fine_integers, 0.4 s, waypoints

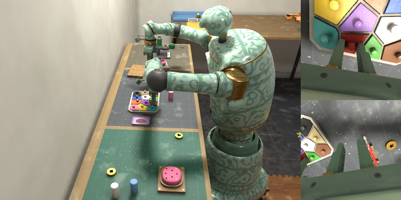R 508 -229 147, 2 0 -100, -23 -97 0, 25. L 474 -1 31, 1 0 -100, 3 -100 0, 25. Camera 402 1235 847, 6 -84 -55, -100 -7 -1
50804,-22917,14673,-31198,3666,-252,2459,47371,-86,3089,31385,457,87,2453

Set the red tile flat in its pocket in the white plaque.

50810,-22919,14674,-31197,3671,-248,2459,46967,3000,12770,31383,457,93,2453
